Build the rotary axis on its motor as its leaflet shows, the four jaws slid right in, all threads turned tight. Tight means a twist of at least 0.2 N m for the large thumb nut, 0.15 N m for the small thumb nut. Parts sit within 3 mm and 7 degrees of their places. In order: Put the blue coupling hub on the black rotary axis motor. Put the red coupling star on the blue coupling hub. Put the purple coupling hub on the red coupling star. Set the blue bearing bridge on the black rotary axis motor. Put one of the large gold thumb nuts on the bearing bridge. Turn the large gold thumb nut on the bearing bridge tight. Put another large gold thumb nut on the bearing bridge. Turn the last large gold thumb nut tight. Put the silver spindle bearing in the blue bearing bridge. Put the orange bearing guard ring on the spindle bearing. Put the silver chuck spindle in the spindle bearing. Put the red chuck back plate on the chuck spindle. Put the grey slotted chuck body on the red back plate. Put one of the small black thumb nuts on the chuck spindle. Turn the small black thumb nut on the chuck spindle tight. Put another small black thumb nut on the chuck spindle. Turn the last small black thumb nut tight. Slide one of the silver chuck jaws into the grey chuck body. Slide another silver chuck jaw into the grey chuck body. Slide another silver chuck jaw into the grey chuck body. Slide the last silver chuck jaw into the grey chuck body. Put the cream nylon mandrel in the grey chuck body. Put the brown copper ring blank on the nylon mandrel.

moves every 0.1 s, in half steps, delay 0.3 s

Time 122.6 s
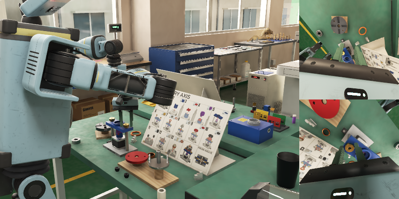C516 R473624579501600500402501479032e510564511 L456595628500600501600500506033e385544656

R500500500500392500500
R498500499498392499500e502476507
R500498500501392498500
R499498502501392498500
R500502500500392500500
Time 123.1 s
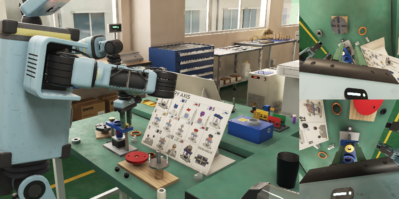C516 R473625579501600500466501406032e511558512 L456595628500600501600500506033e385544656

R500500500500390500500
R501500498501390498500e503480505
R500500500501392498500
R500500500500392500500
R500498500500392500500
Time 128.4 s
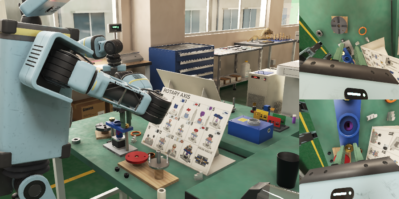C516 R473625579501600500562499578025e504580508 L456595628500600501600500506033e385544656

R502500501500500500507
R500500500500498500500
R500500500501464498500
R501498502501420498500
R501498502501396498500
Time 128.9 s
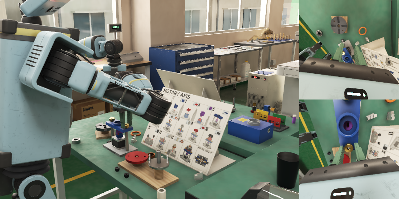C516 R473625579501600500562499578032e504580508 L456595628500600501600500506033e385544656

R502500501501390498500e515468504
R500500500500390500500
R500498500498390499500
R501500498498390499500
R500500500501390498500e509472505
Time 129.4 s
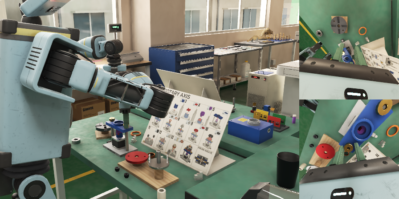C516 R473625579502600501478500598032e507573509 L456595628499600501600500506033e385544656

R500500500501392498500
R500498500500390500500
R498500499498390499500
R500500500501390498500
R500500500501390498500e507474506
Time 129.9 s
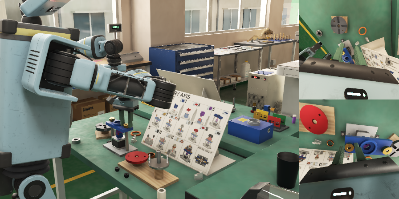C516 R473624579502600501409502542032e509568510 L456595628500600501600500506033e385544656

R500500500500390500500
R498500499500390500500
R500500500501392498500
R500500500501390498500
R498500499499390498500e502476507
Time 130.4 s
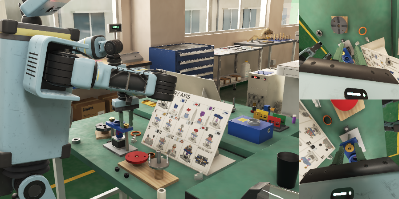C516 R473625579501600501423501436032e510561512 L456595628500600501600500506033e385544656

R500500500498390499500
R500500500500390500500
R500500500500392500500
R500500500501392498500e503480505
R500500500501390498500
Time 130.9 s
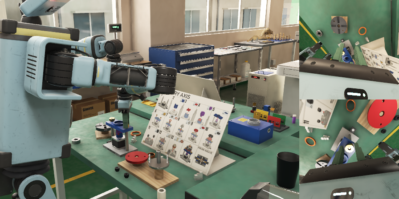C516 R473625579501600500514500401032e511556513 L456595628500600501600500506033e385544656

R500500500500392500500
R500498500500426500500
R500500500500470500500
hold
R500500500500500500486
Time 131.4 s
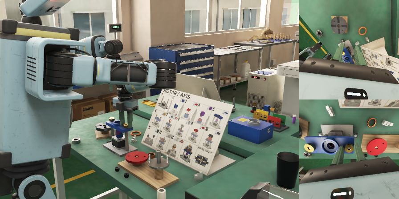C516 R473625579502600500587499450032e511552514 L456595628500600501600500506033e385544656

hold
hold
hold
hold
hold
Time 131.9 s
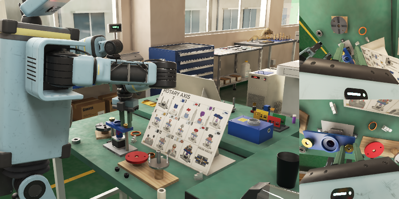C516 R473625579502600500588499453026e511552514 L456595628500600501600500506033e385544656

R500500500500546500500
R500500500500592500500e501508496
R500500500500608500500
R500500500500610500500
R500500500499610502500
R500498500501610502500
R499498502502610501500e499512496
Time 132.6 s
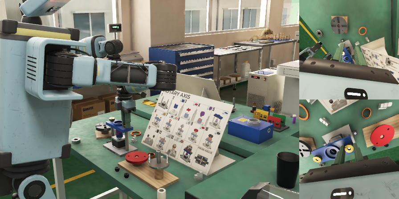C516 R473625579502600500534499406026e511555513 L456595628500600501600500506033e385544656

R501498502500610500500
R501498502500610500500
R501498502501610502500
R501498502501610502500
R501498502502612501500e497514497
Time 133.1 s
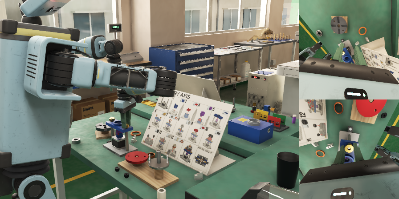C516 R473625579502600500438501422026e510560512 L456595628500600501600500506033e385544656

R501498502500612500500
R503498503500610500500
R503498503502610501500
R504500501502610501500
R504500501500612500504e493518496
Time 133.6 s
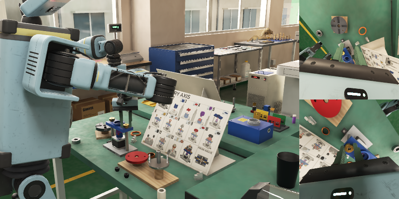C516 R473625579502600500401502513026e509566511 L456595628500600501600500506033e385544656

R500500500500500500500
hold
hold
hold
hold
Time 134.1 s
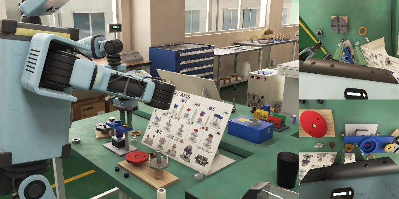C516 R473625579502600500415502552026e508568510 L456595628500600501600500506033e384544655

R501500498500500500510
R501500498500500500507
R500500500 L500498500500500500504
R500486500 L488504497500498500500
R501466498 L474512491500496500509
R508464471 L451532482500494500500
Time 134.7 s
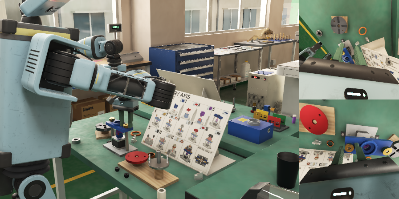C516 R473625579502600500414501551032e509568510 L456595628500600501600500506033e385544655

R522480427 L428556474500494500503
R533504397 L417574469500494500500
R535524389 L417578469500494500503
R531542395498500499500 L419580469498494499500
R529554402 L421582472498496499504
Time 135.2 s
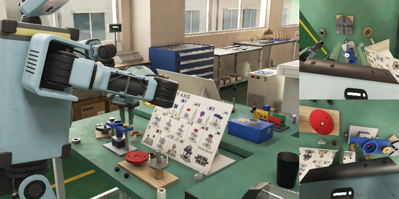C516 R476619569502600501414501551032e513565497 L443604624500600501599500510045e374550659

R523560423 L420584474499496502500
R516560448 L423586472499494502503e451536497
R510546472 L426586473500494500500e454536495
R503530488 L428588474500494500500e455540492
R501514498 L438580477
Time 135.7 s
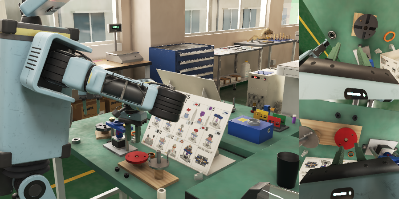C516 R483630545502600500414502551032e513567474 L424624617500600501599500514052e361559659

L453566483498496499500
L470548490
L485528496500498500503
L496512499
hold
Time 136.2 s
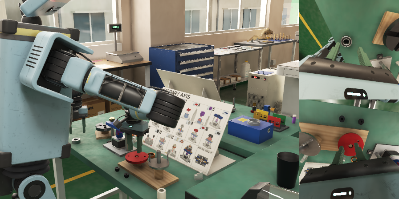C516 R485638542502600500414502550032e512569471 L407646611500600501598500519055e350569657

hold
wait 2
L501506502
L501514502500502500500
L501522502
L500524500
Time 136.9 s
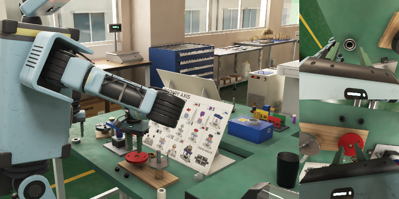C516 R485638542502600500414502550032e512569471 L405650610500600501598500520058e349570656

L500518500
L500510500
hold
hold
L500500500500500500460
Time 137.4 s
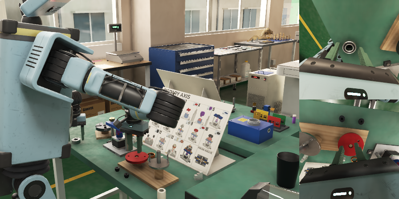C516 R485638542502600500414502550032e512569471 L405655611500600501598500519058e350573655

L500500500500500500460
L500500500500500500460
L500500500500500500490
L500500500500500500490
L500500500500500500490
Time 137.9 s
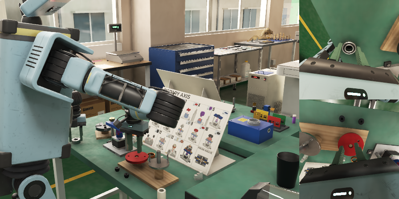C516 R485638542502600500414502550032e512569471 L405655611500600501598500519041e350573655

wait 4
L500478500
L500452500
R500500500 L501420502
L504398499
L523394492e529454516
L548402484e561462513
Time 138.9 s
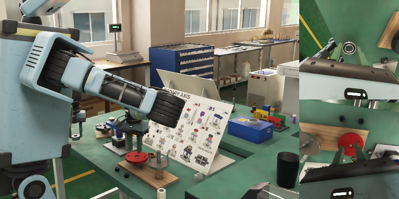C516 R485638542502600500414502550032e512569471 L405645611500600501598500519041e348569657

L575418475e591476502
L592432469e608482493
L600448468e613484483
L603458464500498500500
L608464463
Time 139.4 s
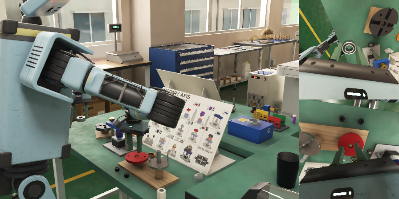C516 R485638542502600500414502550032e512569471 L420621606500600501598500519041e365560659

L608474462
L610484462
L605496465
L585514472
L562528480
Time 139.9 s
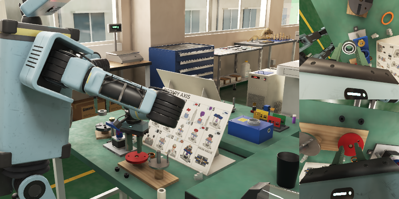C516 R485638542502600500414502550032e512569471 L446613597499600500598501520041e389558652

L532528490
L511520497
hold
hold
hold
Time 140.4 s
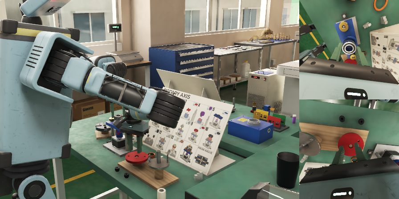C516 R485638542502600500414502550032e512569471 L463617591499600500598501520041e405560641

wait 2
L499502502
L500506500502498501500
L500508500
L501508498
L500508500
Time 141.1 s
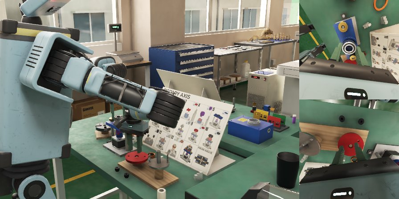C516 R485638542502600500414502550032e512569471 L463619591500600501598500521041e405561640

L500508500
L500508500
L500510500
L500510500
L500510500
